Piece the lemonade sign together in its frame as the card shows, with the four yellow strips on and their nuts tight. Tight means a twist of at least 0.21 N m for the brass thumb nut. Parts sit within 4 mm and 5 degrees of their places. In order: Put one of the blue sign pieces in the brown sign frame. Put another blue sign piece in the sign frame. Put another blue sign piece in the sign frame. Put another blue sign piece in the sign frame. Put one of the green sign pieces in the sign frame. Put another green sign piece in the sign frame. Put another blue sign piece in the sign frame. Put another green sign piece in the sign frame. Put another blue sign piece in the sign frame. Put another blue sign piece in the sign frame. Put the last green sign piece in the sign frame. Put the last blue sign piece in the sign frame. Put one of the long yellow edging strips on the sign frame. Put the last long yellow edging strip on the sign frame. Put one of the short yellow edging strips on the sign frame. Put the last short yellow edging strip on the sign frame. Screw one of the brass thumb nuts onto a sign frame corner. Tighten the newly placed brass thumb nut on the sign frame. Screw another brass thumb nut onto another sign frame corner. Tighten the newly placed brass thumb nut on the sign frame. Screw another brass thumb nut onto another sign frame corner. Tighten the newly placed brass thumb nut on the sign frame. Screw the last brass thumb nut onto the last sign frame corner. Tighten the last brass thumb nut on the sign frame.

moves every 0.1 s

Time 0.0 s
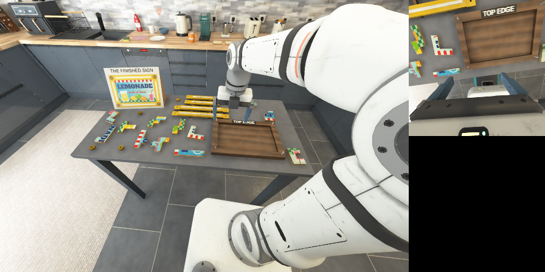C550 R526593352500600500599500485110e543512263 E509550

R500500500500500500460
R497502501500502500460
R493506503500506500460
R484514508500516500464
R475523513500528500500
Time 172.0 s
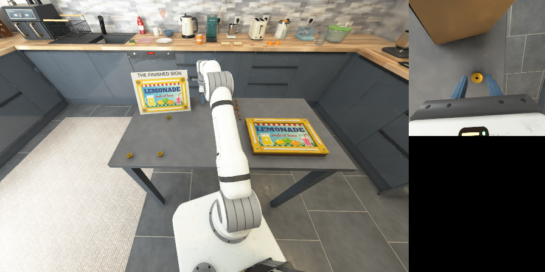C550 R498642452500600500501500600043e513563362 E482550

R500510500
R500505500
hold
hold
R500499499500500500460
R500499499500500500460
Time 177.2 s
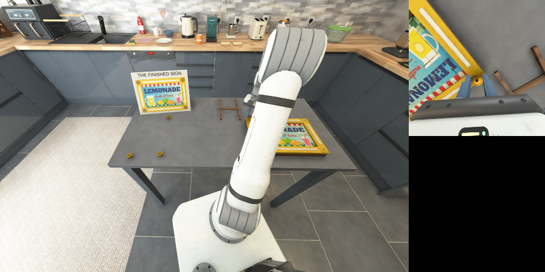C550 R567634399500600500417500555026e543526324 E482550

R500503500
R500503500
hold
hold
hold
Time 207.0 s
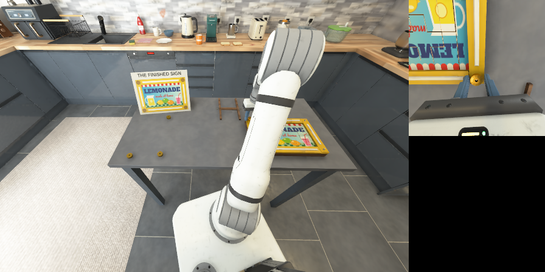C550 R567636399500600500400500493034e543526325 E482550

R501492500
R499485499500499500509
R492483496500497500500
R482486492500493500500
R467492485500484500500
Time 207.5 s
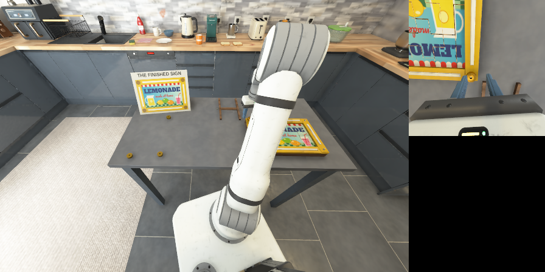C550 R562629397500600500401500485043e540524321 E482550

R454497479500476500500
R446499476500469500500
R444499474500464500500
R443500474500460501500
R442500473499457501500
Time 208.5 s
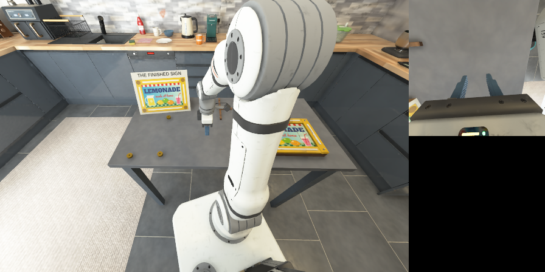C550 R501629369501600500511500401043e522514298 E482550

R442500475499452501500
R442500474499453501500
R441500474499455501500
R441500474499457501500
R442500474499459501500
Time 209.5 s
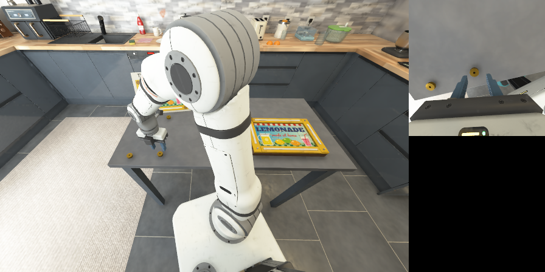C550 R446634343501600500599499483043e503517296 E482550

R492517497
R498510500
hold
hold
R500504501
R500509501
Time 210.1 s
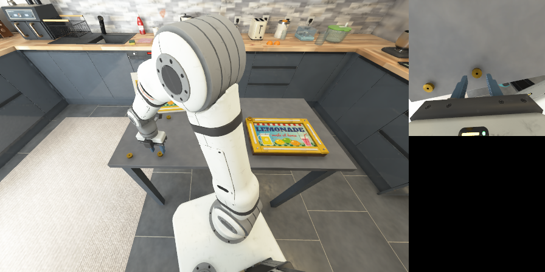C550 R445638343500600500599500484043e499518299 E482550

R500514501
R500517501
R500515501
R500510501
R500505500
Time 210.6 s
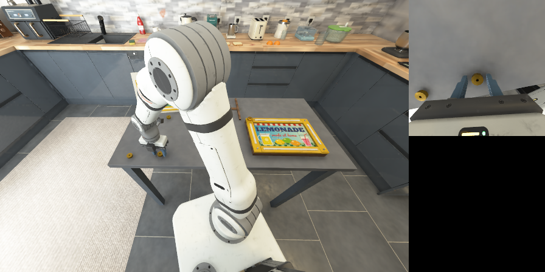C550 R445645344500600500599500484043e496521302 E482550

hold
hold
R500499500500500500460
R500499500500500500460
R500500500500500500460
R500500500500500500460
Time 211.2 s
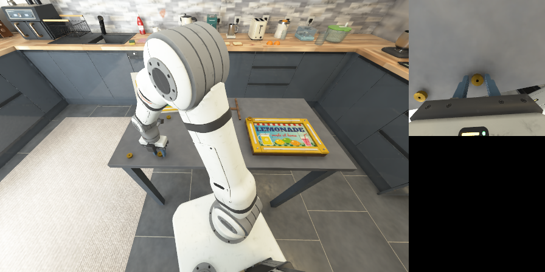C550 R445646344500600500599500484032e495521302 E482550

R500500500500500500467
hold
hold
hold
R500493500
R501483500
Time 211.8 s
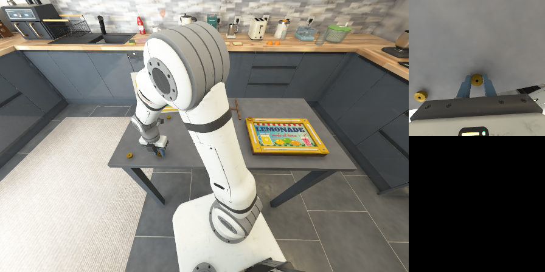C550 R445645344500600500599500484026e496520302 E482550

R505468500
R511456500500498500500
R526455500500493500500
R541463501500485500500
R554478501500476499500
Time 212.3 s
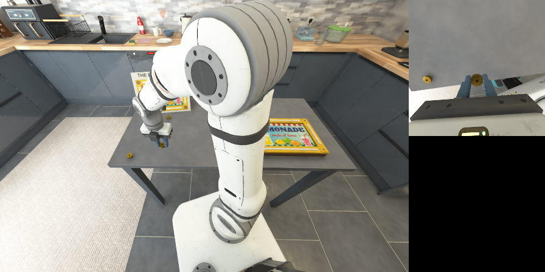C550 R453626344499600500600501491026e512514291 E482550

R561490501500468499500
R564497500500462499500
R565500500500458499500
R564501501500456499500
R562501501500455499500
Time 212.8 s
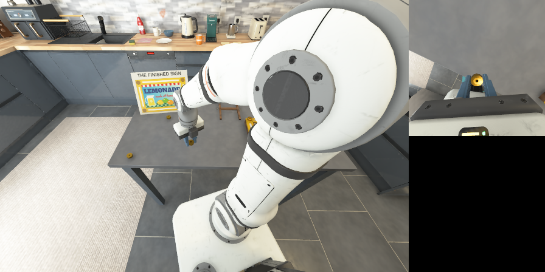C550 R489622345499600500579501561026e526512277 E482550

R561500501500455499500
R560500501501455499500
R559501501501455499500
R559501501500456498500
R561501501500457498500
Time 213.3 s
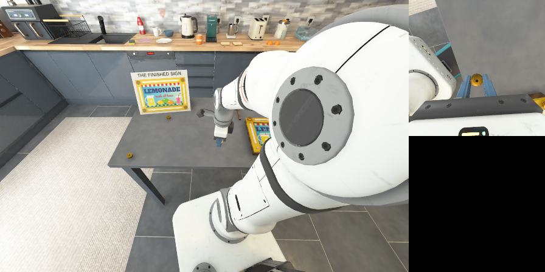C550 R521622345499600500509500600026e527512268 E482550

R563501501500456499500
R565500501500458499500
R565500501500461499500
R560501501500466499500
R552502501500474498500
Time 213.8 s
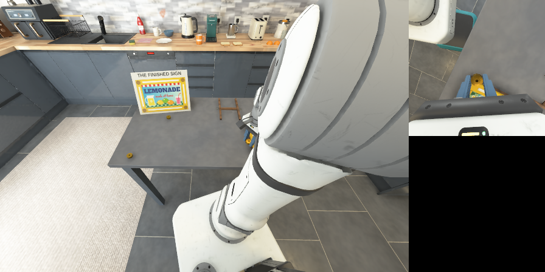C550 R551622346499600500445499583026e526512274 E482550

R538505501501483498500
R521510501500492499500
R508511501500497499500
hold
R500501499500500500500
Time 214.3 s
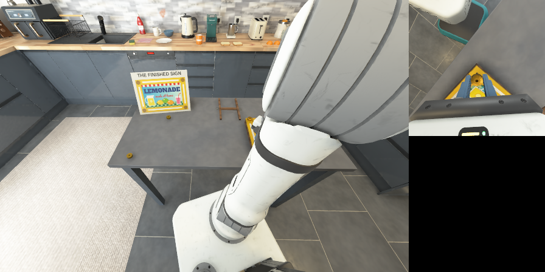C550 R565626346500600500428500569026e529512280 E482550

hold
hold
R503505503
R505510504
R505512505
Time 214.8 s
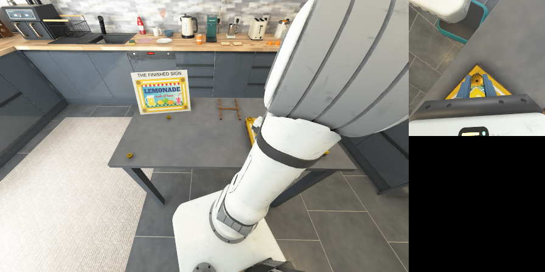C550 R566628347500600500428500570026e530512283 E482550

R502511503
R501510501
R501508500
R500505500
R500504500
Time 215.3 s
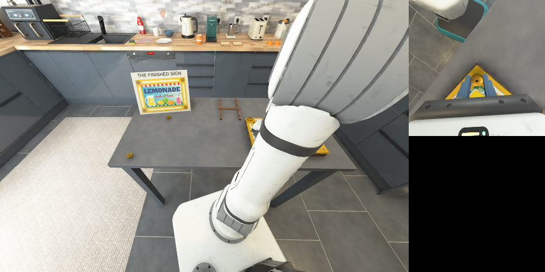C550 R567633348500600500428500570026e533513287 E482550

R500503500
R500503500
R500503500
R500503500
R500503500
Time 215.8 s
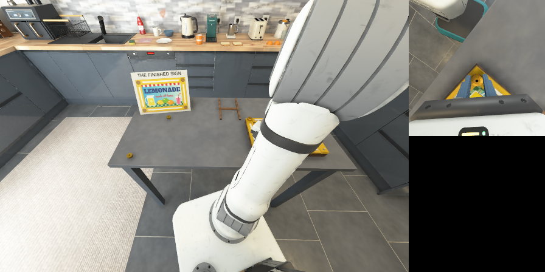C550 R567634348500600500428500570026e533513288 E482550

R500503500
hold
hold
R500500500500524500500
R500500500500549500500
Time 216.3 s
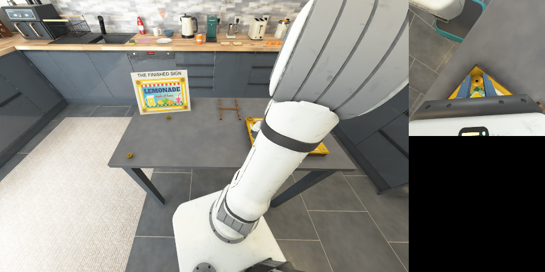C550 R567635348500600500438500579026e534513288 E482550

R500500500500559500500
R500500499500559500500
R500500499500559500500
R500500499499559500500
R500500499499559500500
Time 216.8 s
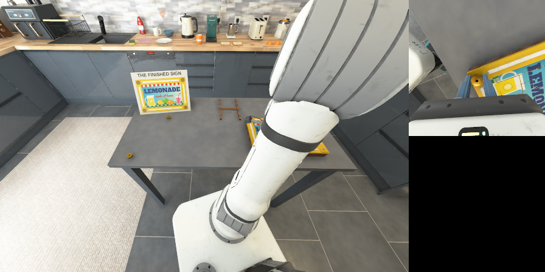C550 R567635348500600500542500591026e534513288 E482550

R500500499500560500500
R500500499499560500500
R500500498499559500500
R500500498500559500500
R499500498500560500500
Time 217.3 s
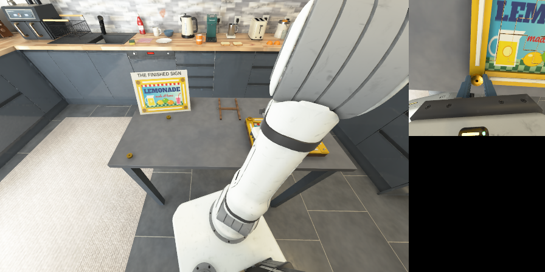C550 R567635348500600500600500503026e534513288 E482550

R499500498499560500500
R499500498499559500500
R499500499500559500500
R499500499500559500500
R499500499500560501500
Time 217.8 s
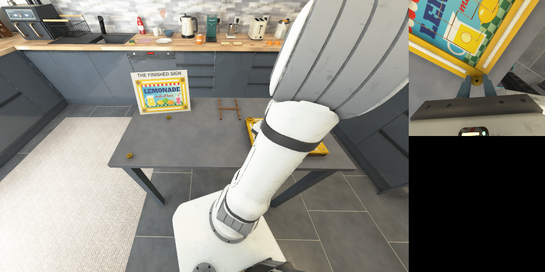C550 R567635348500600500548500412026e534513289 E482550

R499500499500560501500
R499500499500559500500
R499500499500559500500
R499500499500560500500
R499500500500560500500
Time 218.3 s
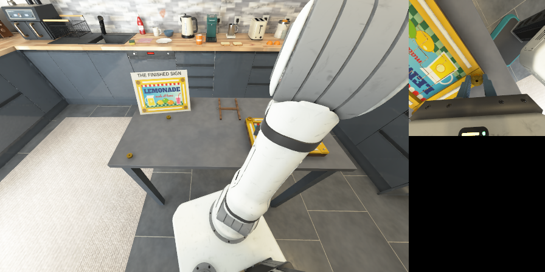C550 R567635348500600500442500418026e534513288 E482550

R499500500500559500500
R499500500500559500500
R499500500500559500500
R499500500500555500500
R499500500500535500500
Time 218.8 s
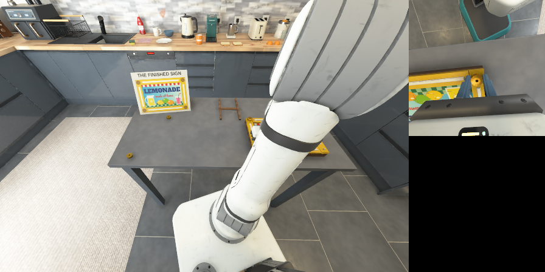C550 R567635348500600500401500513026e534513289 E482550

R500500500500513500500
hold
hold
R500500500500500500514
R500500500500500500507
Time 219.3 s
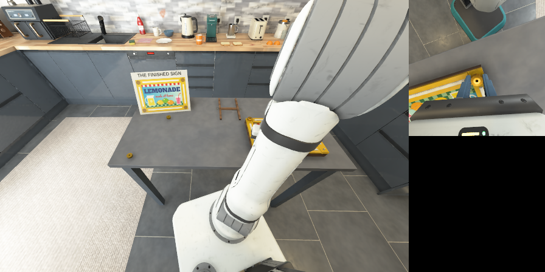C550 R567635348500600500403500524028e534513289 E482550

hold
hold
R500500500500487500500
R500500500500463500500
R500500500500447500500
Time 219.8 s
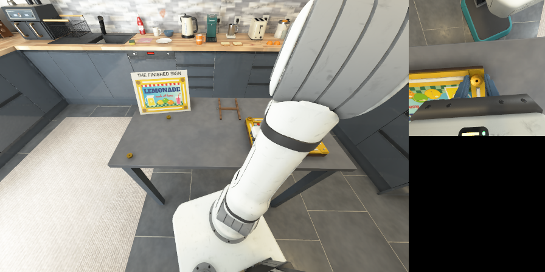C550 R567635348500600500400500499033e534513289 E482550

R500500500500442500500
R500500500500441500500
R499500500500440500500
R500500500500440501500
R500499500500441501500
